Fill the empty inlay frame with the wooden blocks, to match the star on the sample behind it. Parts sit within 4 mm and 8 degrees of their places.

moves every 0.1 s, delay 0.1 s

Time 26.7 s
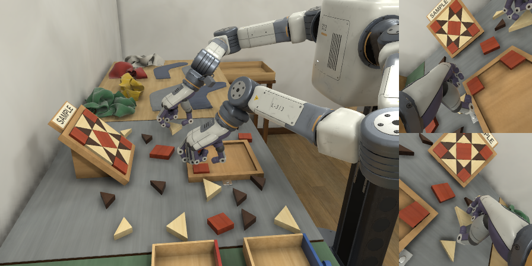C525 R481608487500600500404500473022t517521606i517572608m506543566r490540559l479540553e527556577 L502608429501600506600499495029t516484607i516423608m506456574r490460566l478460558e573558358

R525498448500507500500 L510498450499532500500l501500501e544468477
R522501452500507500500m500501498r499501499l500501499 L510499452499531501500e539477484
R521501456500506500500 L510499455499529501500
R520501459500505500500 L510500455498529501500
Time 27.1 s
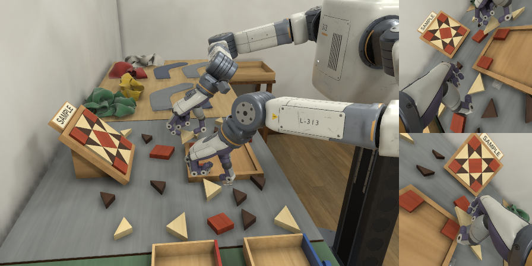C525 R491606466500600500402500483022t517521606i517572608m506544564r490541557l479540552e521559557 L506606408503600503588499452029t516484607i516423608m506456574r490460566l479461559e590547348

R518503464500505500500m500501499r500502499l500501499 L509501455498529502500
R514505470500504500500 L509503458499528502500
R509508481500503501500 L507507466500524501500
R504508491 L505510476500518501500
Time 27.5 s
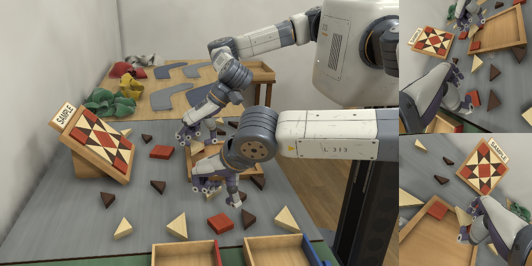C525 R498608452500600500401500489023t517521606i517572608m506545562r490543556l478542551e520560540 L510607390501600500562500422029t516484607i516423608m506456574r490460566l479460559e598544346

R501506497 L503512487500510501500
L502510495
L501506499499501500500
hold
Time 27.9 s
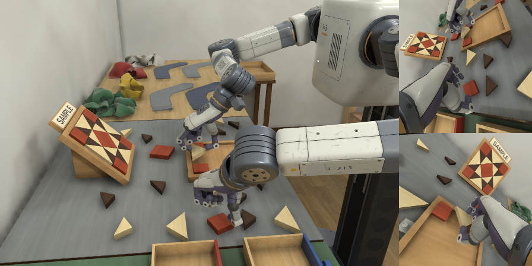C525 R499610450499600500401499490023t517521606i517572608m506545562r490543556l478542551e521562537 L511611385500600500552500414029t516484607i516423608m506456574r490460566l479460559e598546346

hold
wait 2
R500501501499500499500 L499503500
R500502501 L498506501
R500504501499500499500 L498510501501501499500
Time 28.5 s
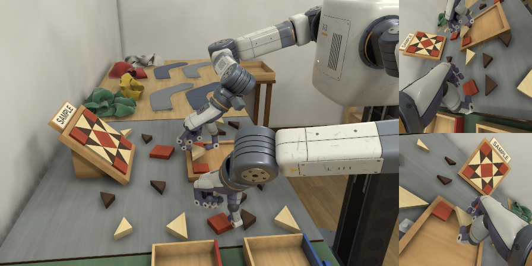C525 R499610451500600500401500490023t517521606i517572608m506545562r490543556l478542551e521562537 L511612385500600500552500414029t516484607i516423608m506456574r490460566l479460559e598546346

R500506500 L498511501
R500508500 L499511500
R500510500 L500508500
R500509501e503508501 L501505500
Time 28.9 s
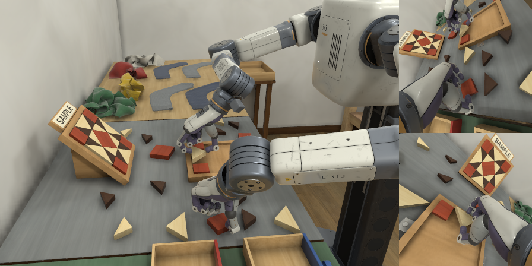C525 R499612451501600499401501490023t517521606i517572608m506545562r490543556l478542551e521563538 L510616385501600501551500414029t516484607i516423608m506456574r490460566l479460559e596548347

R500506501 L500503500
R499503500
R499501500
hold
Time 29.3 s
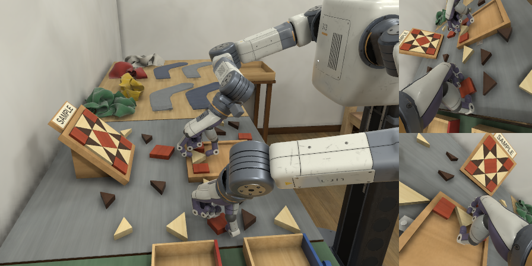C525 R499615451501600499401501490023t517521606i517572608m506545562r490543556l478542551e522565538 L510618385501600501551500414029t516484607i516423608m506456574r490460566l479460559e596548347

R500500500
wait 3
Rt500503499i501496499 Lt501495500i501505500
Rt501500500i500499500
Rt500498500i500502500 Li501505500
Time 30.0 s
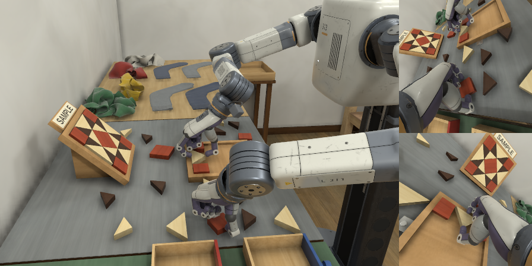C525 R499615451501600499401501490023t517521606i517572608m506545562r490543556l478542551e522565538 L510618385501600500551500414024t517480607i517427608m506456574r490460566l479460559e596548347

Rt498496500i499504500 Lt500497500i500505500
Rt499496500 Lt500502500i500501500
Rt500498500m500499505r500498504l500499504 Lt499499499i500503499m500500499
Rm500498507r500499504l500499503 L500500500t500496498i501505498m500500497r500500497l500500498
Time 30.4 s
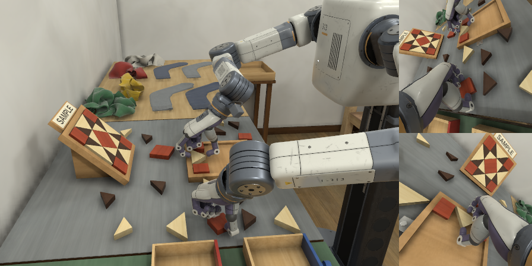C525 R499615451501600499401501490028t516517606i516576608m506545562r490543556l478542551e522565538 L510618385501600501551500414023t517480607i517429608m506456574r490460566l479460559e596548347

Rm500499508r500498507l501498506 Lt500494498i501506497
R500496500m500500507l500499503 L501495500i501506498m500500497r500500497l501500497
R499488499t499500500m500500505r500500504 L501486501t500493498i501508497m500500497r500500497
R493481492498496500500r500500502l500500502 L504477509500502500500m500500497l501500498
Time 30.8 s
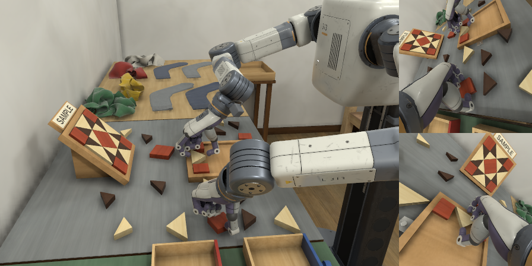C525 R499614451501600499401501490028t517517606i516576608m506544572r490540563l478540556e522565538 L510616385501600500551500414022t517480607i517428608m506456571r490460563l479460557e596548347

R484479479497489499500r500500502 L509471524500506500500m500500497r500500497l500500498
R474484466495483499500 L515475541500509500500
R468492457494479499500r500500502l501500502 L520488553500512500500i501508498m500500497r500500497l500500498
R465499455493477498500 L523497559500514500500e489499502
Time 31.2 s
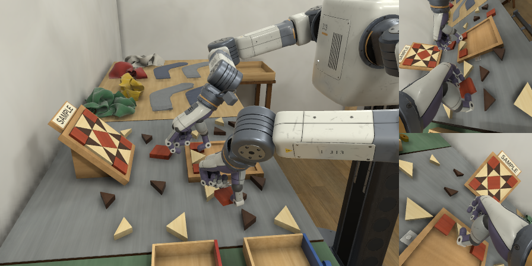C525 R491607440503600494404501472027t516517606i516576608m506543574r490541565l478540558e520560535 L515606397500600500543500410022t517480607i517429608m506456567r490460560l479460554e597545346

R466501456493478498500 L524500561500515500500m500500497r500499497l500499498e483502504
R471503463494482498500e503490470 L523500559500514500500
R478507471495486499500 L523501557500513500500
R485510481496491500500 L519502549501511500500m500499498r499499499l500499499
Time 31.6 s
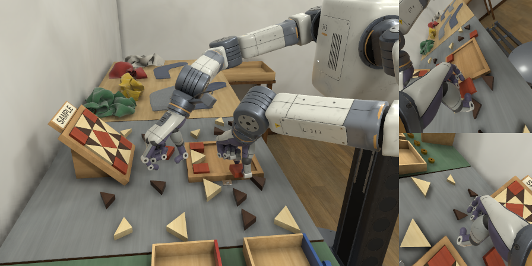C525 R477608422509599487417501444028t516517606i516576608m506543574r490541566l479540559e522556520 L526606425500600499521499402022t517480607i517429608m506456564r490459557l479459552e589548349

R493512491498495499500 L516504541501509500500
R497510497499498500500 L511507529500507500500
L506509515500504500500r500498499
L503508506
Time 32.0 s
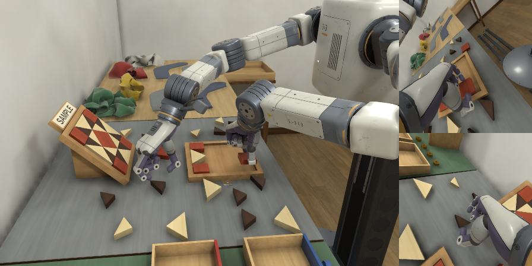C525 R475611419510598486420500440028t516517606i516576608m506543574r490541566l479539559e523558517 L531609438500600499510499401023t517480607i517429608m506455563r490458556l478459552e582551352

hold
L500501500
hold
hold
hold
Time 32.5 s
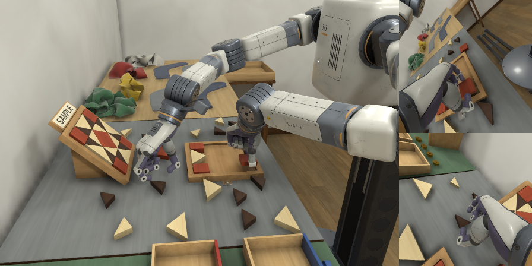C525 R475611419510598486420500440028t516517606i516576608m506543574r490541566l479539559e523558517 L531610439500600500510500401023t517480607i517429608m506455563r490457556l478459551e582552352

R500503500t501505500i501495500 L499501500501500498500
R500506501 L499502500501500497500
R500510501 L499503500501500497500
R500511501t500502500i500498500 L499505500
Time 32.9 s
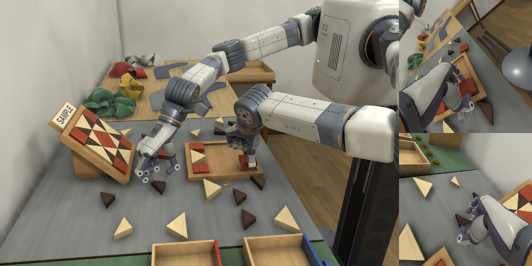C525 R475613420510598486420500440021t516521606i517572608m506543574r490541566l479540559e523558517 L531610439503600501510500401023t517480607i517429608m506455563r490457556l478459551e581552352

R500511500t500498500 L500508500
R500508500t500500499i500497499m500500499r500500498l500500499 L500510500
R500505500t500501500i500499500m500500501r500499500l500499500 L500509500
R500503500i500498499m500500501r500500499 L500507500
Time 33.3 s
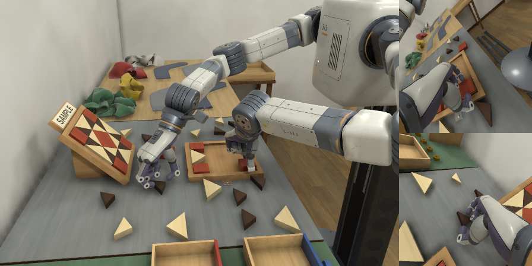C525 R475617420510598486420500440020t517521606i517569607m506543573r490541566l479539559e524561517 L531614439504600501510501401023t517480607i517429608m506455563r490457556l478459551e581554352

Ri500501500m500500501r500500501l500500501 L501503499
L501501499
hold
hold
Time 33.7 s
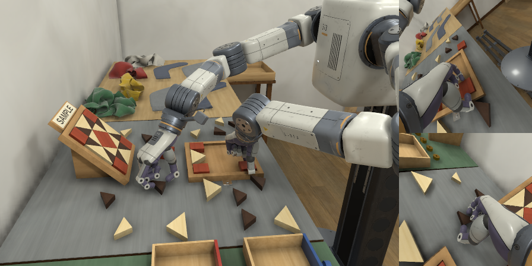C525 R475618420510598486420500440019t516523606i517570607m506543574r490540566l479539560e524561516 L531615438503600501510501401023t517480607i517429608m506455563r490457556l478459551e581554352

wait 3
Rt501505500i500496501 Lt500497499i501504498
Lt499500500i500501500
R500499499i501495500 Lt500502500i500498500
Ri501495500 Lt498504500i499496500
Rt500498499i500498499 Lt500503500i499495500m500500501
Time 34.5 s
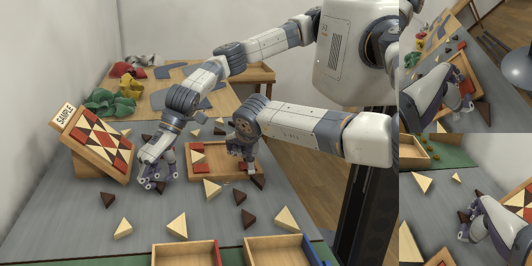C525 R475617420510598486420500440013t517527607i517566608m506543574r490540566l479539560e524561516 L531615438503600501510501401024t516481607i517428608m506455563r490457556l478459551e581554352

Rt500501498i500497498m500500498r500500498l500500498 Lt500501500m500501505r500501502l500501504
Rt500505497i501495497m500500497r500500497l501500497 Li500499499m500502507r500502506l500501503
Rm500500497 Lm500502508r500502504l501503504
R501495500t500506498i501493498m500500497r500500497l501501497 L500495499500499500500m500500506r500502506l501501504
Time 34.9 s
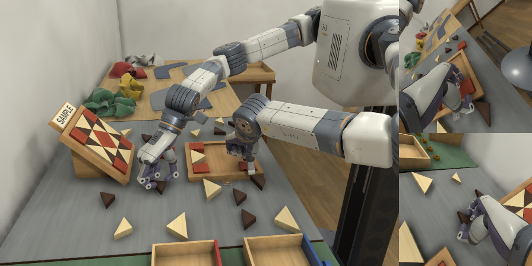C525 R475617420510598486420500440013t518527606i518566608m506543572r490540564l479539558e524561516 L531615438503600501510501401027t516483607i516424608m506457568r490459559l478460554e581554352

R501486501m500500497r500500497 L500486498500497500500m500499504r500501505l501501504
R506477510500499500500m500500497l500500498 L499481492500488500500m500499503
R515472525500496500500m500500497r500500497l500500498 L496482482500473501500l500500502
R525477540500493499500 L494488474499461501500r500500501
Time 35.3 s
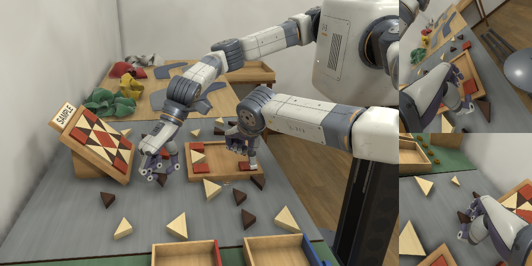C525 R477611422510598486420500439013t518527607i517566608m506544569r490540561l479540555e523558519 L531609436503600501522501403027t516482607i516424607m506456574r490460565l479461559e584552351

R532487551500491499500m500500497r500500497l500501498 L493494470499455501500r500500501
R536497555500490499500 L493498470500453501500
R536502555500490499500m500500497r500501498l500501498e504505564 L492499469500452501500
R531503547500491499500e508506553 L492500470499453500500
